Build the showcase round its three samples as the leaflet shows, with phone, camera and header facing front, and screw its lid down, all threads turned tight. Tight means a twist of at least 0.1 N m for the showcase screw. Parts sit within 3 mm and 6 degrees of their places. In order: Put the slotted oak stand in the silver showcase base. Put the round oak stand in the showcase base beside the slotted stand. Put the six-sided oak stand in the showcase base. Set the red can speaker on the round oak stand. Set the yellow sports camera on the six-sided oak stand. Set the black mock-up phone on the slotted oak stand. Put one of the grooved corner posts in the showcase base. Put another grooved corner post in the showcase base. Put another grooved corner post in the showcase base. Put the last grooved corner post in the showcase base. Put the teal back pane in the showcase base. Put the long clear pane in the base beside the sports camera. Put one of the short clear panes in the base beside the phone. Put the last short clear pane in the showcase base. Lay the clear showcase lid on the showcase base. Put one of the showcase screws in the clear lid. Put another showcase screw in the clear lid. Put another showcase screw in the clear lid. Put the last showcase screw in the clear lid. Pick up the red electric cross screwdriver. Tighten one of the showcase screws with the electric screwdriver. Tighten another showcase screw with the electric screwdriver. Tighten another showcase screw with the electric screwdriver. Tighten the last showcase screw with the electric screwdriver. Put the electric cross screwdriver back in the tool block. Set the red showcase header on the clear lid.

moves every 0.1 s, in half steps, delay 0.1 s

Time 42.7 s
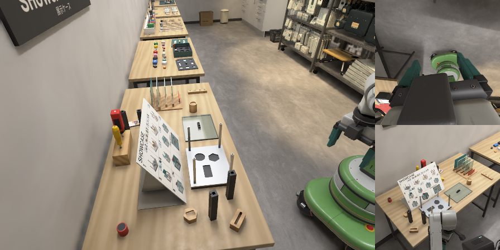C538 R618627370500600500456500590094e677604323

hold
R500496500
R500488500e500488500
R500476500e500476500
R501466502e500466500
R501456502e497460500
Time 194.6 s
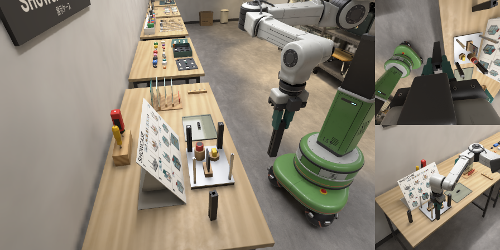C538 R571609388500600500401500489023e558543473

R517480503
hold
hold
R500498500
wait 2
B502499500
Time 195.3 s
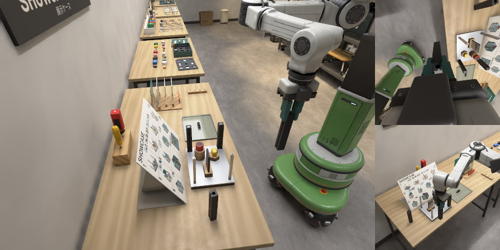C538 R575604389500600500400500490023e558541473

B506495500
B513489500
R498500501 B520483500
B526479500
B530477500
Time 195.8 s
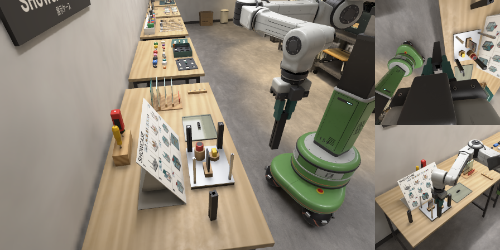C538 R568604390500600500400500490023e551541475

B532475500
B532474500
B531475500
B528477500
B524480500
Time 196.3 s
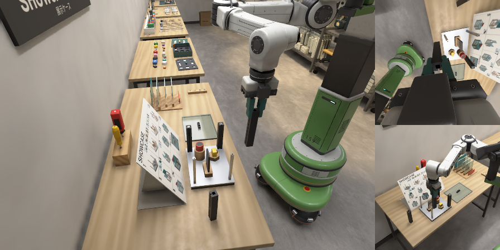C538 R547604395500600500400500490023e530541479

B519485500
B512491500
hold
hold
hold
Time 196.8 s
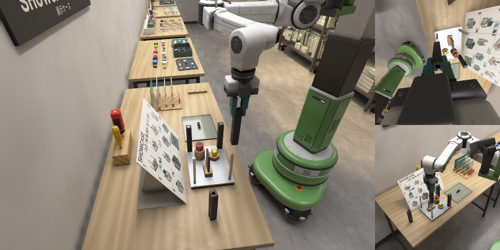C538 R536604397500600500400500490023e519541482

hold
hold
hold
R499524498
R498546497
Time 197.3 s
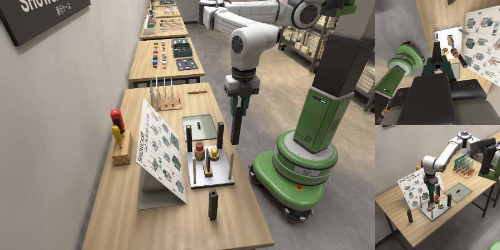C538 R536604397500600500400500490023e519541482

R499550498
R500540500
R500524500
R500512500
hold
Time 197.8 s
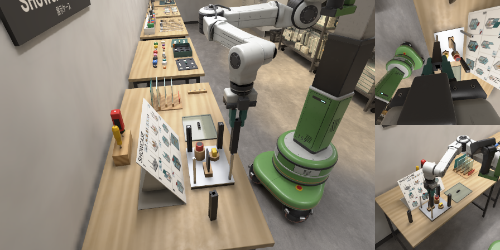C538 R536615397500600500400500490023e519548481

hold
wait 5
R500502500
R502506499
R502510499
R502510499
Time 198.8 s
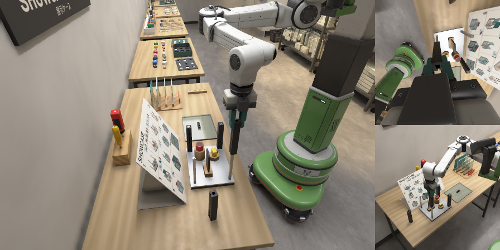C538 R536616397500600500400500490023e520548481

R501510502
R501510502
R500510500
R500510500e500500497
R500500500
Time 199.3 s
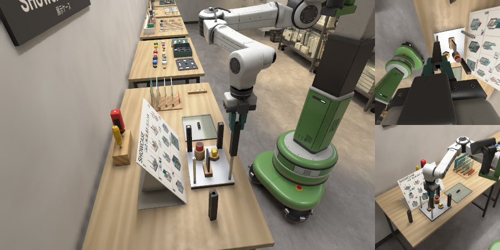C538 R536618397500600501400500490023e520550480

hold
hold
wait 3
R500496500
R500494500
R500492500
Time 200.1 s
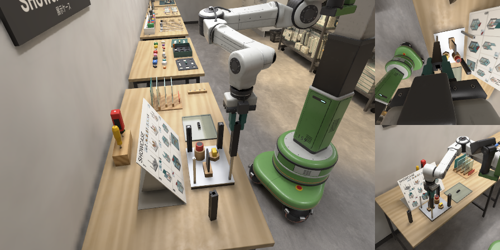C538 R536618397500600500400500490023e520549480

R500496500
R500502500
R500508500
R500508500
R500508500
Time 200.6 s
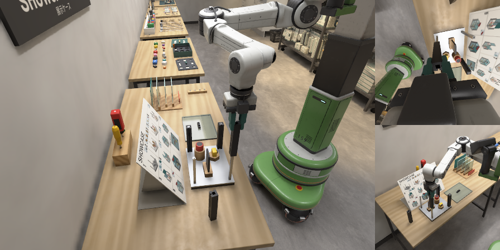C538 R536618397500600500400500490023e520549480

R500508500
hold
hold
hold
R500520500
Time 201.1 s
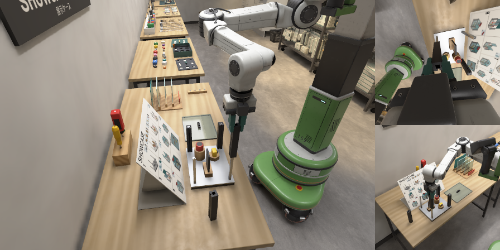C538 R536620397500600500400500490023e520550480

R500540500
R503552500
R503554500
R500558500
R500558500
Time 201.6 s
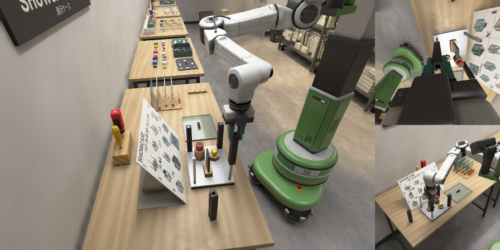C538 R536632397499600500400499490023e520557480

R500558500
R501558502
R503558500e506528495
R502556499
R500546500
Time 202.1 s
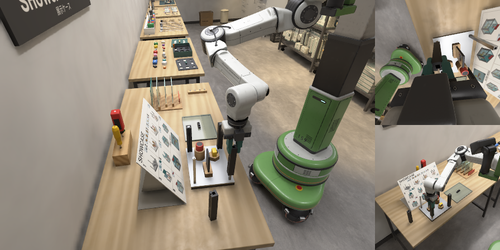C538 R536648397499600500400499490023e522567479

R502536499
R500526500
R502518499
hold
R502502499
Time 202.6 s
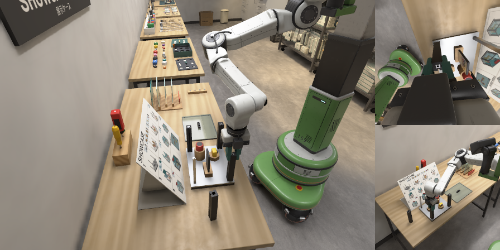C538 R536656397500600500400500490023e524572478

hold
hold
R500500500
hold
hold
hold
R500500500500500500512
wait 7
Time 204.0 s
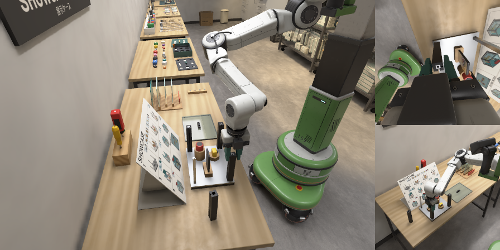C538 R536656397500600500400500490035e524572478

hold
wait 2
R502476499
R502452499500500500516
R499438498500498500500
R495442494500494500500
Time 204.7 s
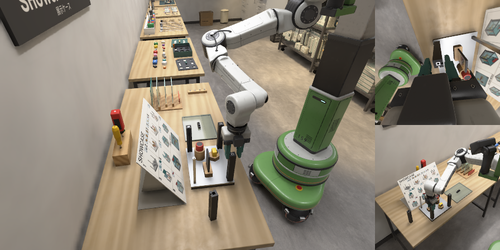C538 R536651397500600500400500490035e523570479

R486462473500492500500
R476488450502492499500e503482453
R463506428502490499500
R454512412500488500500
R449514406497488500500
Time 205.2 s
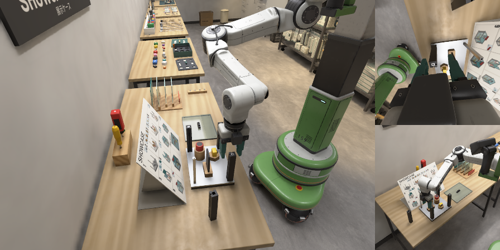C538 R531643387500600501401500483051e523564470

R448516404497488500500
R449514406500488500500e546502397
R454514412501488502500e555500396
R463508433498492501500e550506419
R477506458498494501500e538508447
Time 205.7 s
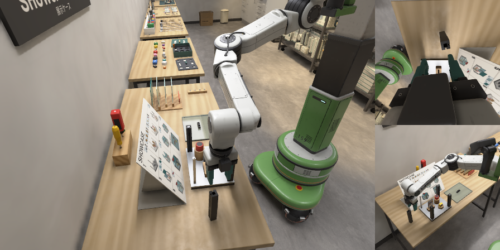C538 R517647363501600501404501472051e534566443

R486504478e523502471
R495502489
hold
hold
hold
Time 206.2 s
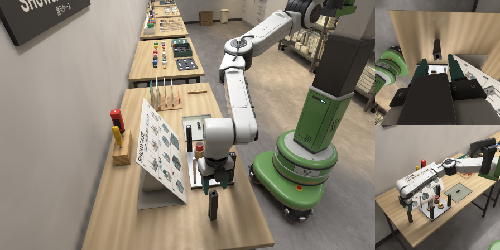C538 R514648356501600500405501470051e540567435

R498516501
R497534502498500501500
R500544503
R498544501
R500540500
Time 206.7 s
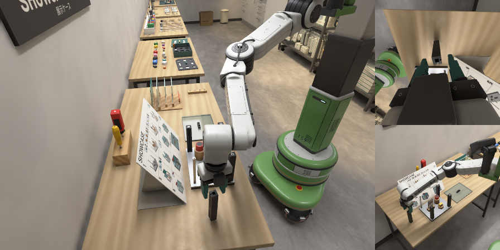C538 R513655357500600500405500470051e541571435

R500530500
R500516500
hold
hold
R501498502501500502460
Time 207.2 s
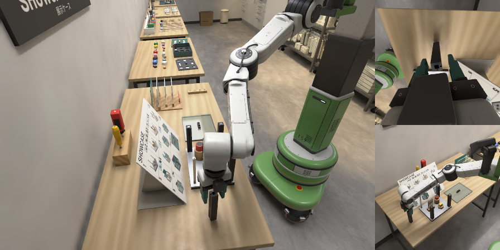C538 R513661357500600500405500470051e545575432

R501498502501500502460
R500500500500500500460
hold
R500500500500500500460
R501498502500500500465
